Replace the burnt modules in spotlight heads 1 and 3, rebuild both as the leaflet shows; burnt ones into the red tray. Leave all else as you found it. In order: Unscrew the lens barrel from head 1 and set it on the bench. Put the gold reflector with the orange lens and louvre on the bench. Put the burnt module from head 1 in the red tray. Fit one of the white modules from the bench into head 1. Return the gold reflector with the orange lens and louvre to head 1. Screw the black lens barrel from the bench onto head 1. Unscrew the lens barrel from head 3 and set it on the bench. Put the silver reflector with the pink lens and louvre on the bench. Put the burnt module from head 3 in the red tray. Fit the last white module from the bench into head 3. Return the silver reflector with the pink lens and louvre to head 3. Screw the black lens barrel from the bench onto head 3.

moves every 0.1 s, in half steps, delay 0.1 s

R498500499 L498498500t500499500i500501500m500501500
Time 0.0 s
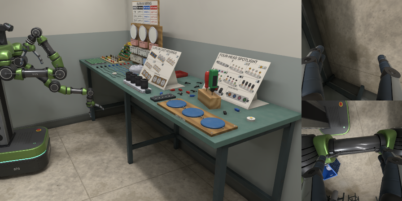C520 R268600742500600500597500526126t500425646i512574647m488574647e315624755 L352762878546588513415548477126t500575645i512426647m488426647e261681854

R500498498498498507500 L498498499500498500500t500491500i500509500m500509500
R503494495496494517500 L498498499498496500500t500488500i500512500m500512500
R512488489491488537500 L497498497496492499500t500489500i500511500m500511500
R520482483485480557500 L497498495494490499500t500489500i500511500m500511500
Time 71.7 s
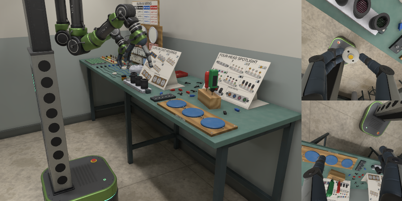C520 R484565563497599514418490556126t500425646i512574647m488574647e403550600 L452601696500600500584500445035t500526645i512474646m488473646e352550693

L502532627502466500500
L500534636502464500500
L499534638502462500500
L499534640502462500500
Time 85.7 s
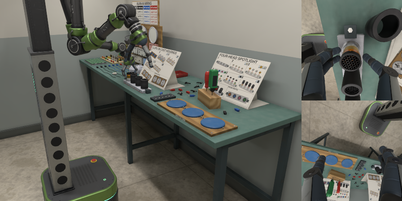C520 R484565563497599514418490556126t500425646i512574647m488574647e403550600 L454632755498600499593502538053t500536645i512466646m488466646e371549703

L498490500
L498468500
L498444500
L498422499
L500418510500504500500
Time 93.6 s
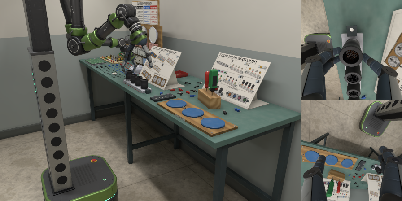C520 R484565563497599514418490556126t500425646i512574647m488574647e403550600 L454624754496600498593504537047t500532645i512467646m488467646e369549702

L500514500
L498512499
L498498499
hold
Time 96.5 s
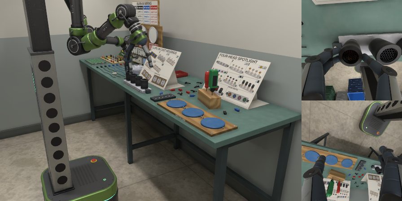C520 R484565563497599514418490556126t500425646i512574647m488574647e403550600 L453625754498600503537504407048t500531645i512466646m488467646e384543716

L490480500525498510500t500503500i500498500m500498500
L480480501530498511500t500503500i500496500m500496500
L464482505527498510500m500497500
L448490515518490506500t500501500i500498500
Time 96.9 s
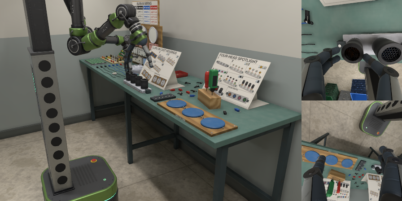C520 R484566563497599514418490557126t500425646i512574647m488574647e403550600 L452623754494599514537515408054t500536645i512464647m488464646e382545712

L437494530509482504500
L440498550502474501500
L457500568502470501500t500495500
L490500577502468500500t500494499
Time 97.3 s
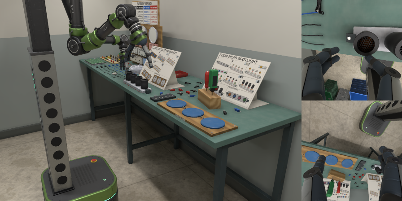C520 R484566563497599514418490557126t500425646i512574647m488574647e403550600 L443622757490597521542523413061t500541645i512462647m488463646e375547708

L524498574502468500500t500494499
L557498550501468498500t500498500
L572498517500466500500t500503501
L569500479500468500500
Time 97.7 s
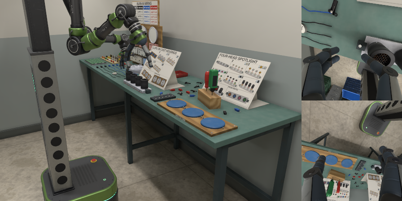C520 R484565564497599514418490556126t500425646i512574647m488574647e403550600 L445622769486597519558524422052t500531644i512462647m488463646e380545715

L555500448500468500500t500507501
L529500423500468500500t500509501
L499502410500468500500t500511501
L464504412498470500500t500509501
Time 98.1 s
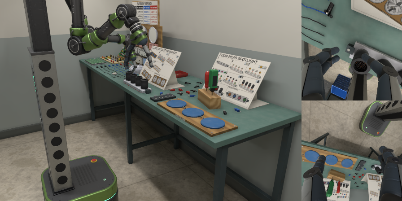C520 R484565564497599513418490557126t500425646i512574647m488574647e403550600 L455621763483597517571524434056t500536645i512462647m488463646e385543715

L438504431500470500500t500504500
L427502460500470500500t500499500
L421502488500470500500t500497500
L427502520498470500500t500496500
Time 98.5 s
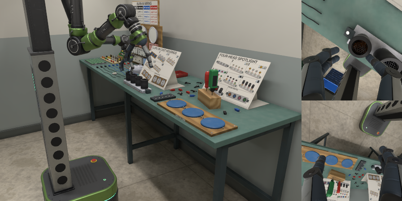C520 R484566563497599514418490557126t500425646i512574647m488574647e403550600 L448622752481597514580524445064t500543645i512462647m488463646e374548706

L439502546500470500500t500494500
L469500567500470500500t500493499
L504498575502468500500t500494499
L540498564502468500500t500498500
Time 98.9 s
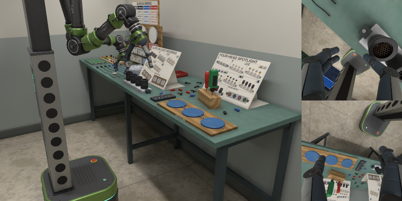C520 R484566563497599514418490556126t500425646i512574647m488574647e403550600 L437622758478597509589524460055t500535644i512462647m488463646e369549704

L565500540500466500500
L575502504500468500500t500506501
L573500470500468500500t500509501
L555500437500470500500t500512501
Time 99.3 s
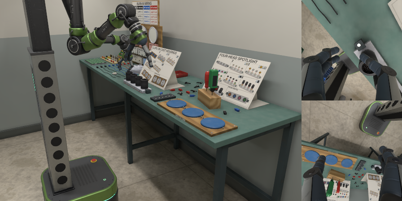C520 R484565564497599514418490556126t500425646i512574647m488574647e403550600 L444622765477597506594524475048t500528643i512462647m488463646e376547711

L532502412500470500500t500514502
L497504404499472502500t500510501
L468504411499472502500
L445500435500470500500t500498500
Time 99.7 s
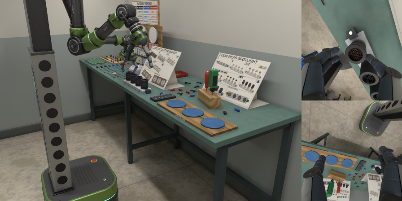C520 R484566563497599514418490557126t500425646i512574647m488574647e403550600 L451622753476597502597524493065t500544645i512462647m488463646e377547707

L431502461500470500500t500496500
L427502495500470500500t500495500
L430502525498470500500t500493500
L454500554500468500500t500493500
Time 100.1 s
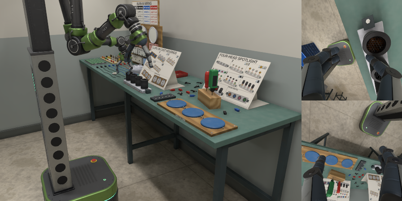C520 R484566563497599514418490557126t500425646i512574647m488574647e403550600 L441623746476597498597524509062t500542645i512462647m488463646e367549700

L482500577502468500500
L519500580500468500500
L550500572500468500500
L580502540501468498500t500507500
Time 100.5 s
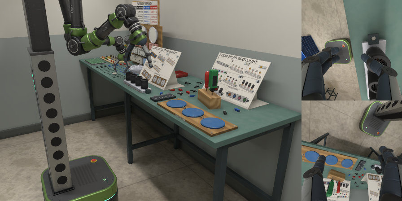C520 R483565563497599514418490556126t500425646i512574647m488574647e403550600 L438622756477597494594524525051t500530644i512462647m488463646e367549701

L593504502504470493500t500509501
L581508470508478484500t500509501
L555512454510488475500t500506500
L524514463513496470500
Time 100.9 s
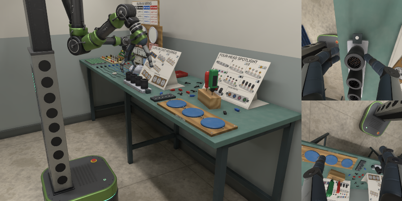C520 R484566564497599513418490556126t500425646i512574647m488574647e403550600 L451624758483598492590519540060t500539645i512462647m488463646e375547707

L507514478512500472500t500499500
hold
L500506500
L500502502501500496500
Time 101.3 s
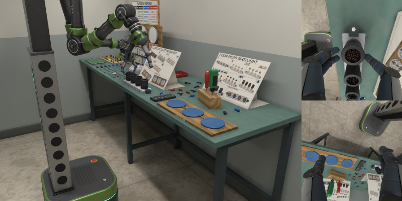C520 R484565563497599514418490557126t500425646i512574647m488574647e403550600 L453626754495600498591505541060t500539645i512462647m488463646e370549702

hold
hold
hold
Lt500500501
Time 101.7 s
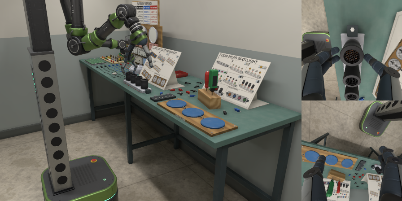C520 R484566563497599514418490556126t500425646i512574647m488574647e403550600 L454626754497600499591503541059t500539645i512462647m488463646e369549702

hold
L496500501
hold
hold
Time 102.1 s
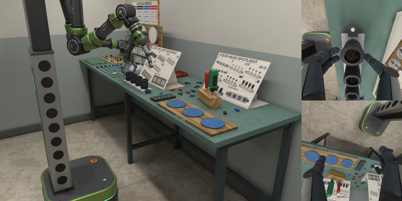C520 R484565563497599514418490557126t500425646i512574647m488574647e403550600 L453626754497600499591503541059t500539646i512462647m488463646e369549702

hold
hold
L498498499500506500500t500491500i500508500m500508501
L498498500500514500500t500497499i500502499m500501500
L498498500500526500500t500491498i500507499m500506499
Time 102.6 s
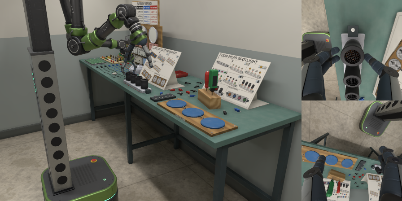C520 R484565563497599514418490556126t500425646i512574647m488574647e403550600 L453626754497600499591503541056t500537646i512463647m488464646e369549702

L498500499500538500500t500484496i500510498m500510498
L498498499500556500500t500478494i500514497m500515497
L495498497500568500500
L496498499500568498500t500477494i500517497m500515497
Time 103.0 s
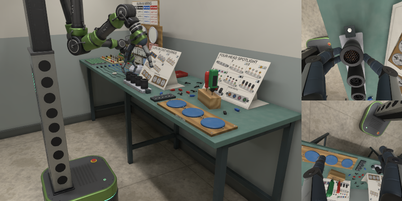C520 R484566563497599514418490557126t500425646i512574647m488574647e403550600 L453626755497600499596503527048t500534645i512468646m488469646e369549702

L496498499500562498500
L498498499500556498500
L498498499500554500500
L498498499500554500500
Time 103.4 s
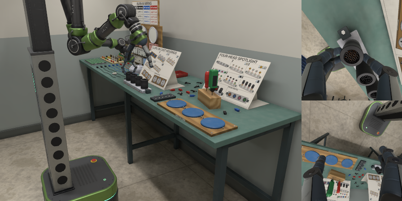C520 R484565563497599514418490557126t500425646i512574647m488574647e403550600 L453626754497600501599503488047t500533645i512469646m488470646e371548705

L498498499500552500500
L498498499498552499500
L498498499498552499500
L498498499498552499500
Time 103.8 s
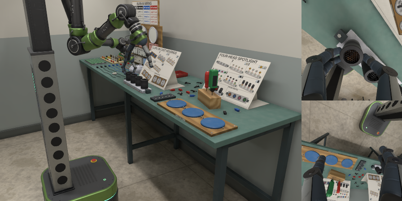C520 R484566563497599514418490556126t500425646i512574647m488574647e403550600 L453626754497600502593504464047t500533645i512468646m488470646e374547708

L498498499500552500500
L498498499500552500500
L498498499500552500500
L498498499498552499500
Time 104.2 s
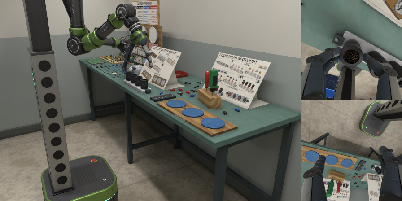C520 R484565563497599514418490556126t500425646i512574647m488574647e403550600 L453626754497600502579504439046t500532645i512468646m488469646e377546711

L498498499498550499500
L500498498498550499500
L500498498500550500500
L500498498500552500500
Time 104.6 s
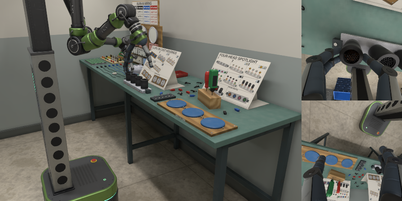C520 R484565563497599514418490556126t500425646i512574647m488574647e403550600 L453626754498600503555503417046t500532645i512468646m488469646e381545714

L500498498500552500500
L500498498498552500500
L500498498498552500500
L500498498498552500500
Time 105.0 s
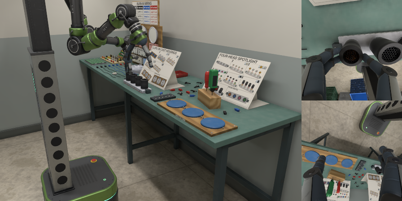C520 R484565563497599514418490556126t500425646i512574647m488574647e403550600 L453626754499600504530504405046t500532645i512468647m488469646e385543717

L500498498498552500500t500480494i500519495m500517496
L501498498500552500500
L501498498500552500500
L501498498500542498500
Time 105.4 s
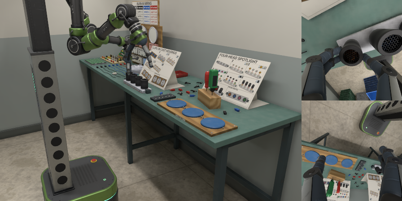C520 R484565563497599514418490556126t500425646i512574647m488574647e403550600 L453626755500600504502504400046t500532645i512468646m488469646e389541719

L501498498498532499500
L503498497498524500500
L500498498500494500500
hold
